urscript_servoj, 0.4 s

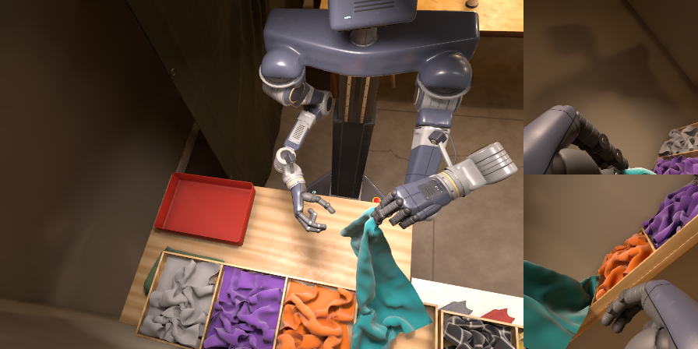R joints 31 -28 -24 124 66 -47 12, 406 -39 430, 32 94 -9, 95 -32 0, 40, tips 15 19 124, 24 74 125, 6 74 125, -10 41 66, -21 39 60. L joints -1 62 16 110 57 -108 -15, 472 85 687, 38 -55 -74, -43 60 -67, 0, tips 14 -40 125, 24 -48 125, 6 -49 125, -10 -43 56, -22 -42 51. Torso joints 791. Base. Camera 751 12 1436, -40 -24 -88, -22 96 -16
servoj([0.5478, -0.4825, -0.4114, 2.1598, 1.1521, -0.8271, 0.2019]) # right
rq_move(149) # right
set_thumb([0.015, 0.019, 0.124]) # right
set_index([0.024, 0.074, 0.125]) # right
set_middle([0.006, 0.074, 0.125]) # right
set_ring([-0.010, 0.041, 0.066]) # right
set_little([-0.021, 0.039, 0.060]) # right
servoj([-0.0189, 1.0879, 0.2796, 1.9139, 0.9866, -1.8919, -0.2638]) # left
rq_move(255) # left
set_thumb([0.014, -0.040, 0.125]) # left
set_index([0.024, -0.048, 0.125]) # left
set_middle([0.006, -0.049, 0.125]) # left
set_ring([-0.010, -0.043, 0.056]) # left
set_little([-0.022, -0.042, 0.051]) # left
set_torso([0.791])
set_base([0.000, 0.000, 0.0000])

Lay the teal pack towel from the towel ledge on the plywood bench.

servoj([0.5275, -0.5689, -0.4813, 2.1713, 1.1029, -0.6957, 0.1620]) # right
servoj([-0.0188, 1.0890, 0.2796, 1.9117, 0.9870, -1.8910, -0.2646]) # left
set_thumb([0.021, -0.085, 0.097]) # left
set_index([0.016, -0.027, 0.113]) # left
set_middle([0.003, -0.028, 0.111]) # left
